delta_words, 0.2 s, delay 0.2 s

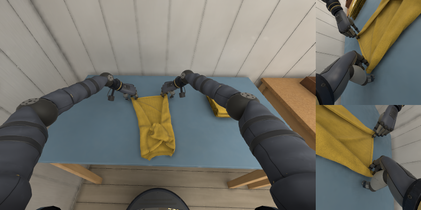R 65 562 584, 6 97 25, -99 2 16, 21, tips 15 22 125, 15 72 125, 6 43 74, -10 40 66, -22 39 59. L -175 562 561, -7 96 25, -99 -3 -16, 17, tips 15 -25 125, 15 -70 126, 6 -43 74, -10 -40 66, -22 -39 59. Base. Head 0 48. Camera 579, 0 74 67, 100 0 0

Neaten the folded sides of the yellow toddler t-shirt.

R right 0 close 17t501516497i502485497m500501498r500500499l501500498 L left 1 down 1 tipaway 0 close 8t499499499i499504499m500500500r500500500l501499501 B500500500 E500500
